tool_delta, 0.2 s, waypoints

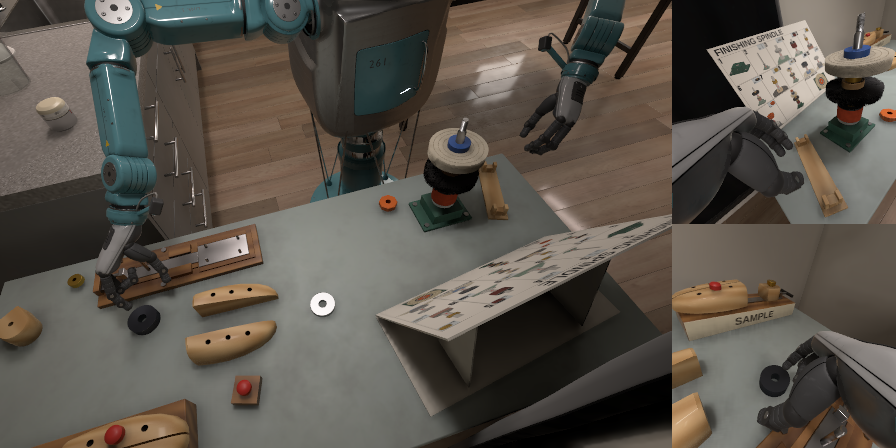R -399 597 305, 31 89 -32, -72 0 -69, 43, tips 15 7 124, 15 87 125, 6 43 74. L 400 530 618, -46 89 0, 0 0 100, 33, tips 15 -23 124, 23 -71 125, 7 -71 125. Base. Camera 661, -4 80 60, 100 5 0

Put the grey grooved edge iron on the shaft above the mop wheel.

R488519500497500504501t500500500i500500500m500500500 L500500500500500500501t501499500i500500500m500499500 B500500500
